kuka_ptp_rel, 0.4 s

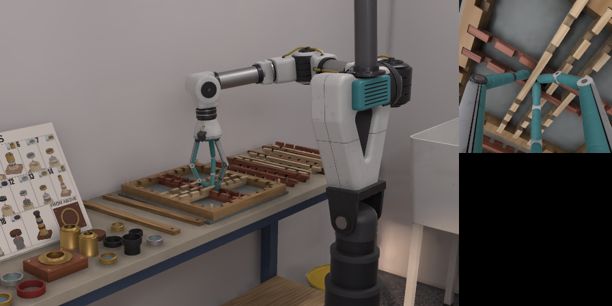R joints 94 27 -97 91 -88 86 -117, 508 -26 38, -6 -3 -100, 100 2 -6, 12, tips 0 -18 200, 6 7 197, -7 7 197. Torso joints 308. Base. Camera -865 1458 689, 64 -72 -26, -75 -66 0

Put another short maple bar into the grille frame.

PTP_REL {A1 2.53, A2 1.53, A3 0.35, A4 2.31, A5 1.13, A6 0.20, A7 1.16}
GRIP(18.5)
SET_index({index_x 1.8, index_y 0.1, index_z 1.2})
